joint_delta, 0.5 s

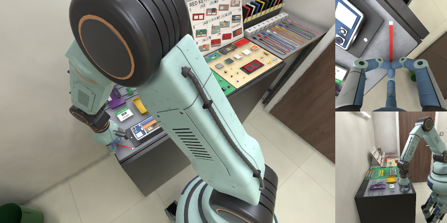R joints -26 29 116 -6 33 -69, 381 192 11, -2 -2 -100, -17 98 -2, 1, tips 0 -9 133, 8 4 133, -7 4 134. Torso joints 304. Camera 29 169 643, 47 -33 -82, -57 -82 0

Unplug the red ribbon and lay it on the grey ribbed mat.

R502505504500490497499t500508494i489494491m513493490
